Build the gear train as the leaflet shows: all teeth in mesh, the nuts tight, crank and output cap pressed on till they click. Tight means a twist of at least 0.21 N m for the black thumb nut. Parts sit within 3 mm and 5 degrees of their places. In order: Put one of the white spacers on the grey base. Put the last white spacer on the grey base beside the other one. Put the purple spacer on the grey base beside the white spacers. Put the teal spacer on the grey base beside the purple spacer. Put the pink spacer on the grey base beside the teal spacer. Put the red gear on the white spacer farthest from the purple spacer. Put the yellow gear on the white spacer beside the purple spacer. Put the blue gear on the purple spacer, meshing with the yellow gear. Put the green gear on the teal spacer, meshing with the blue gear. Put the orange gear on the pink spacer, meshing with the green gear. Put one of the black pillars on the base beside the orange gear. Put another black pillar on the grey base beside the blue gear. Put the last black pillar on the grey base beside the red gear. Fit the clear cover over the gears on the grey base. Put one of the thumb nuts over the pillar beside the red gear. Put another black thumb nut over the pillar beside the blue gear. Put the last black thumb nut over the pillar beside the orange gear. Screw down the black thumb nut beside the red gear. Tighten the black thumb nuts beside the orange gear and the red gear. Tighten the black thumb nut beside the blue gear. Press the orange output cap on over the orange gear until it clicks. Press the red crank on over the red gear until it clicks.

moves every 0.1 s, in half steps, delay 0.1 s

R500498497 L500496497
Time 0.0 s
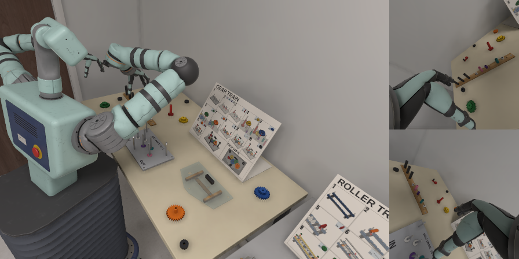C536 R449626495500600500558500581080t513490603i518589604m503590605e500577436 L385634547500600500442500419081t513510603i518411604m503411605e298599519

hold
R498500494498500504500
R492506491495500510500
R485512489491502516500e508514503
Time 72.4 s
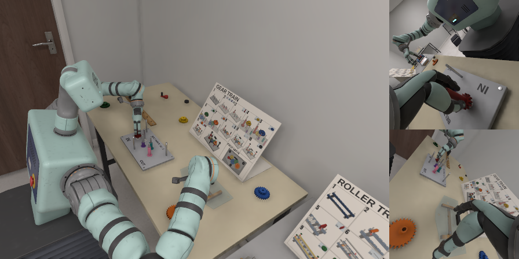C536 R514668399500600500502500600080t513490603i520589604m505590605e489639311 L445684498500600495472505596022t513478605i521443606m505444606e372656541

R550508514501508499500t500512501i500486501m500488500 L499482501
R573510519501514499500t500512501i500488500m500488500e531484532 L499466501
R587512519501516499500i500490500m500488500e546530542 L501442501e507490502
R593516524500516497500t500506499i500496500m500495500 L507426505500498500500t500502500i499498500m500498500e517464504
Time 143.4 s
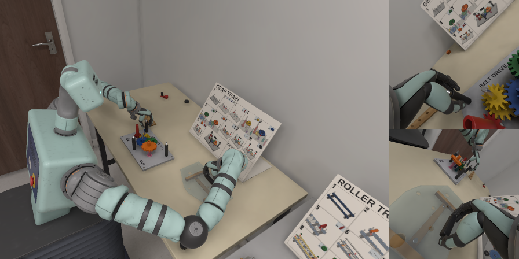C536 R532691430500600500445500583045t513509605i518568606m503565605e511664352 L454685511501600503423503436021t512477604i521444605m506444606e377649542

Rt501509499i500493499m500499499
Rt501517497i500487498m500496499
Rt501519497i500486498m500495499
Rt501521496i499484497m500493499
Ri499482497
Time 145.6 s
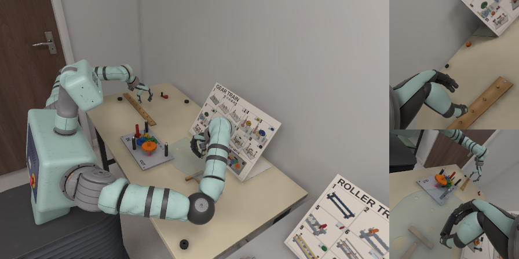C536 R514667447496600497445501583039t512511604i518568606m503558604e515650366 L444674559501600500416501446040t512487604i520435605m506435606e350639538

R442494549500500506500 L448514586500508500500
R443492550500502506500t503514498i499487498m500501500 L437512580501508501500
R443492548t502513498m500502500e498508555 L425512569501510501500
R443492548500500503500e498508531 L417514560501510499500e467500487
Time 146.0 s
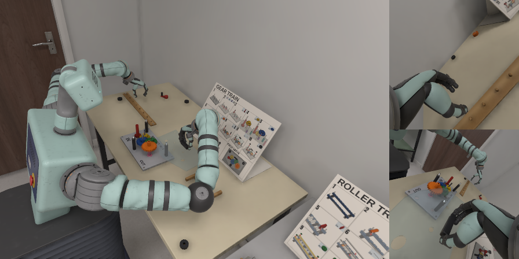C536 R501666458493600495446500584039t513511604i518568606m503558604e515651377 L432677579500600499413500451040t512487604i520435605m506435606e343638536

R442494549498500504500e494500556 L411514550503510500500e465514485
R443492550498500504500t502515498i499485498m500501501 L405514541501510501500
R443492548498500504500t502516498 L406516538500510503500
R443492548498500504500t502517498i499484498m500500501 L411518536500510503500
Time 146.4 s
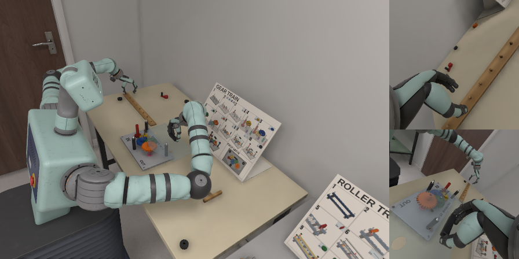C536 R490666468491599494445500584039t513511604i518568606m503558603e514650386 L415681589501600500409501458040t512487604i520435605m506435606e337641533

R445494549 L435522523
R446494548500502503500t502516498i500485498 L461528510501504501500
R446492545498502504500t502515498i500486498m500501500 L481522503
R449494542498500504500t502514498 L493512498
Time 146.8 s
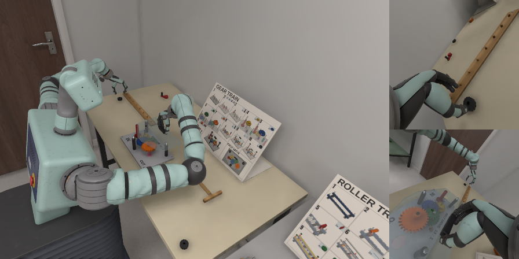C536 R475665481488599492446500584039t513512605i518569606m504558604e509648401 L400687596501600500407501463040t512487604i520435605m506435606e333649531

R461500532t502513498i499487498 L499506496
R475506520
R485508510501502501500i499486498
R491508505
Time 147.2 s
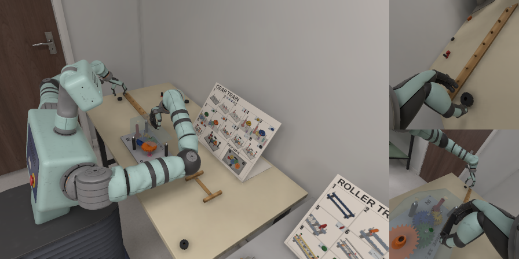C536 R468666488487599491446501584039t513511605i517569606m503558603e505648407 L399689596501600500407501463040t512487604i520435605m506435606e333650531

R494506500501500501500t502515498i500485498
R497502497t502516498
R500500497i500484497 L499496496
hold
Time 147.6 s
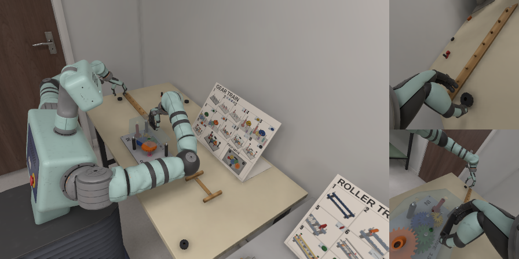C536 R467668488486599491446500584039t513511605i517569606m504558603e505650407 L399689596500600500407501463040t512487604i520435605m506435606e333650531

hold
Ri500486498
hold
Rt503515498
hold
Rt503514498i499487498
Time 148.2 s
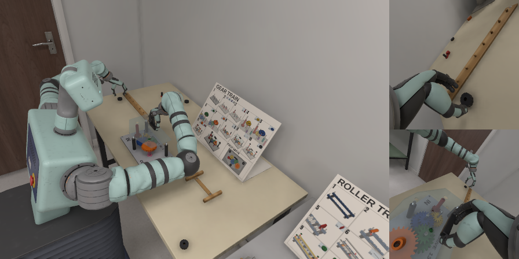C536 R467668489486599492446500584039t513511605i518568606m504558603e505650407 L399689596500600500407501463040t512487604i520435605m506435606e333650531

R499496496
R500496494t502514498i499486498 L499494493
hold
Rt502516498i500485498
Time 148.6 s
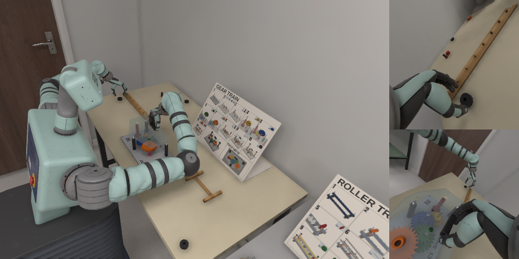C536 R467668488486599492446500584039t513511605i517568606m504558603e505650407 L400689595500600500407500463040t512487604i520435605m506435606e332650531

hold
hold
R497500497497498503500t502515498 L499504496
R497504497497498505500 L498514494t501496500i500503500m500504499
R499506499497498505500 L498520494499500501500t501490500i500508500m500509499
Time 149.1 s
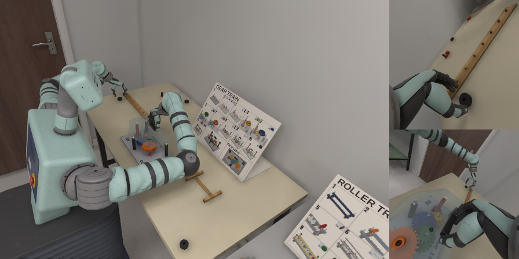C536 R467669488484598490446500584039t513511605i518568606m504558603e505650407 L399691595501600500407501463039t512486604i520435605m506435606e332651530

R497506497496498504500 L499524496t500494500i500507500m500506500
R499504496 L499520496t500494499i500502499m500503499
R500500497 L499512496t500501500i500502500m500501500
R500502497 L499504496i500505500m499500500
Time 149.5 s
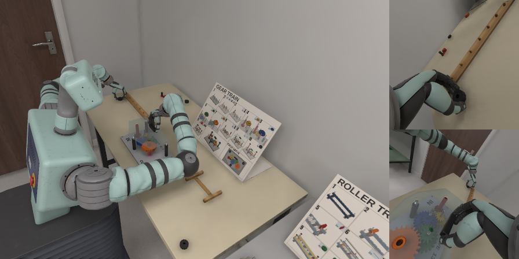C536 R467671488483598488445501583039t513511605i518568606m504558603e505651408 L400696595500600499407500463027t513480604i520440605m506441605e333653530

R497504497 Li500503500m500499500
R497506497 Lt500499500i500499500m500501500
R500508497 Lt501491498i500501499m500503499
R500504497t502514498i499486498 Lt501490498i499503499m500504499
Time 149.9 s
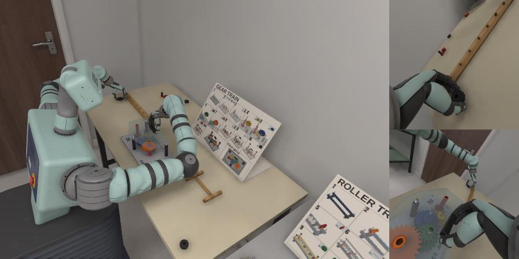C536 R467673488483598488445501583039t513511605i518569606m504558603e505653408 L400696595500600499407500463026t513480604i520442605m505442605e333653530

Lm500504499
Lt500491498i499505499m500505498
Lt500489497i499506499m500506498
Lt500488497i499507499m500507498
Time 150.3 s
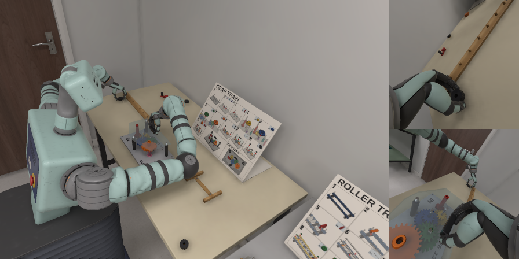C536 R467673488483598488445501583039t513511605i517569606m503558603e505653408 L400696595500600499407500463024t513478604i520442605m505442605e333653530

R499498496 Lt501487496
R497502497 Lt501486496i499507498m500507498
R499506499t501508499i500492499
R500508497t500501500i500499500m500500501 Li499508498m500508498
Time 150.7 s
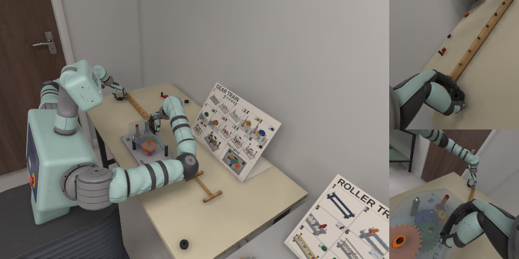C536 R466674488483598488445501583039t513511605i517569606m503558603e505653407 L400696595500600499407500463023t513478604i520443605m505442605e333653530

R499506496t500499500i500501500m500501500 Lt501486496
Rt500498500i500502500m500502500 Lt501485496
Rt500498500i500502500m500503500 Lm499508497
Rt500498500i500502500m500504500 Lt501484496
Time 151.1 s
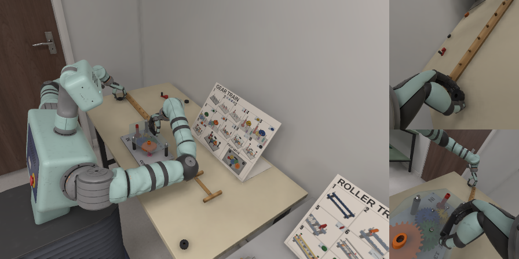C536 R467676488483598488445501583043t513509605i517571606m503559603e505655407 L400696595500600499407500463023t513478604i520443605m506442605e333653530

Rt500493500i500507500m500515501 Li499508498
Rt500494500i500506500m500518501 Lt501483495m500508497
Rt500496500i500503500m500519501 Li499509498
Ri500499500m500515501 Lm500509497
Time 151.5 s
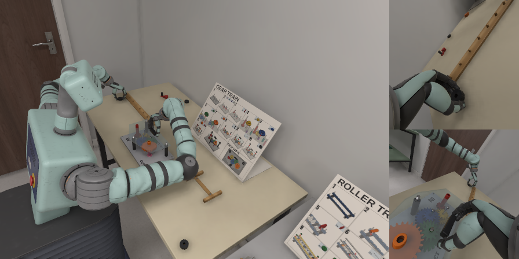C536 R466675488483598488445501583060t513503605i517577606m504574604e505655407 L400696595500600499407500463023t513478604i520443605m505443605e333653530

R500492497 L497490497t501482495
R500480497 L499476499i499509497
R503460492m500497501 L507460493
R513440478m500493501 L522442483
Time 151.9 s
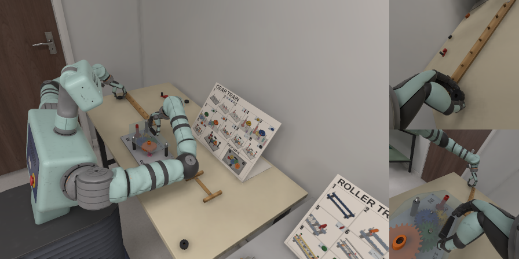C536 R467671488483598488445501583064t513503605i517576606m504583605e505652407 L400692595500600499407500463022t512478604i520444605m505443605e333651531

R528440459501504499500t500504500i500497500m500495500 L544440474500502500500
R542462439502514496500m500492500 L569456463500506500500
R554482425502520493500i500497500m500495500e532498424 L585470454501508499500
R559488419502518493500t500503500i500496500m500495500 L588474454501506499500
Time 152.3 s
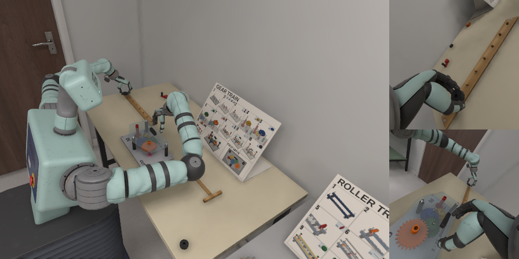C536 R476663476485598491453501588055t513506605i517573606m504574605e511647395 L415682588500600500406500466022t512478604i520444605m505443605e338643534

R559490416500516494500t500503500m500495500 L585476451500506500500
R559490416500518494500t500503500i500499500m500498500 L581476444499508499500
R559492416500518494500t500500499m500499500 L575476437500508497500
R559492416500516494500t500503500i500497500m500498500 L567476428500506497500
